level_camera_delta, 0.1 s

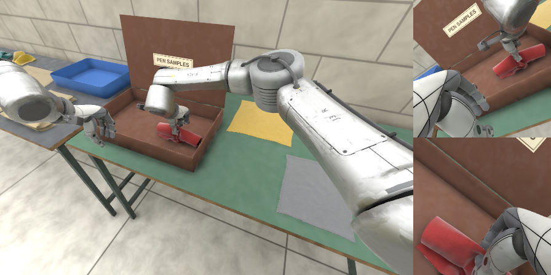R -115 505 580, 0 100 0, 38 0 93, 0, tips 18 38 122, 20 54 123, 7 48 68, -11 47 61. L -318 399 416, 0 100 0, -21 0 -98, 25, tips 15 -30 135, 25 -71 135, 7 -71 135, -11 -72 131. Base. Camera 1373, 0 69 73, 100 0 0

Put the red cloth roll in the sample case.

R495501489500500500500t502517493i503486492m500500500r500500500 L500500500500500500499t500500500i500500500m500500500 B500500500
